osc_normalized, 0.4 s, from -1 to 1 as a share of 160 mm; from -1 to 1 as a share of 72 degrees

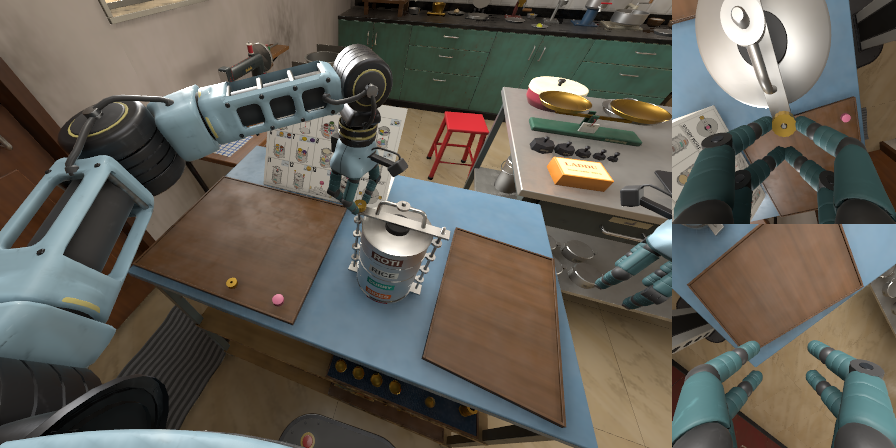R 439 -351 232, 0 0 -100, 74 -67 0, 48, tips 19 -32 131, 19 32 131, -19 33 131, -19 -32 131. L 502 92 232, 0 1 -100, -92 39 0, 19, tips 20 17 130, 19 -18 131, -19 -4 130, -19 6 130. Base. Head 16 48. Camera 130 20 582, 64 18 -75, 27 -96 0

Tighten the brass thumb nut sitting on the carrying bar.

[0.000, 0.000, 0.000, 0.000, 0.000, 0.000, 0.13, 0.000, 0.000, 0.000, 0.000, 0.000, 0.000, 0.000, 0.000, 0.000, 0.000, 0.000, 0.000, 0.000, -0.002, 0.002, 0.000, 0.000, 0.000, 0.36, -0.005, 0.097, 0.014, 0.000, -0.108, 0.014, 0.000, -0.164, 0.028, 0.000, 0.142, 0.028, 0.000, 0.000, 0.000, 0.000, 0.000]
